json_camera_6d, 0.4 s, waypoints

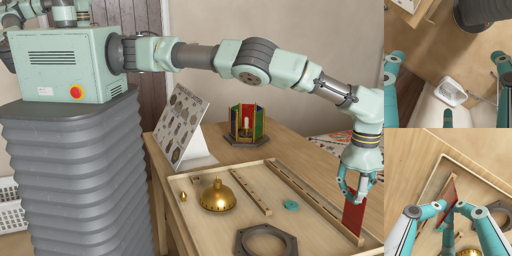R 415 176 781, 4 93 36, -96 13 -25, 2, tips 0 -11 146, 6 5 146, -6 5 146. L -456 -316 1354, 4 93 35, -3 35 -93, 142, tips 0 82 147, 71 -41 147, -71 -41 147. Base. Camera 1371, -4 -93 -35
{"right": {"position": [0.415, 0.176, 0.781], "rotation": [0.277, 0.333, -0.901, -0.960, 0.133, -0.246], "gripper": 0.002, "thumb": [0.000, -0.011, 0.146], "index": [0.006, 0.005, 0.146], "middle": [-0.006, 0.005, 0.146]}, "left": {"position": [-0.456, -0.316, 1.354], "rotation": [0.999, -0.026, -0.038, -0.027, 0.354, -0.935], "gripper": 0.142, "thumb": [0.000, 0.082, 0.147], "index": [0.071, -0.041, 0.147], "middle": [-0.071, -0.041, 0.147]}, "base": [0.000, 0.000, 0.000]}

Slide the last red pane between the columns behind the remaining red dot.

{"right": {"position": [0.414, 0.163, 0.776], "rotation": [0.277, 0.333, -0.901, -0.960, 0.133, -0.246], "gripper": 0.000, "thumb": [0.000, 0.000, 0.141], "index": [-0.005, -0.003, 0.139], "middle": [0.005, -0.004, 0.138]}, "left": {"position": [-0.456, -0.316, 1.354], "rotation": [0.999, -0.028, -0.039, -0.027, 0.353, -0.935], "gripper": 0.142, "thumb": [0.000, 0.082, 0.147], "index": [0.071, -0.041, 0.147], "middle": [-0.071, -0.041, 0.147]}, "base": [0.000, 0.000, 0.000]}
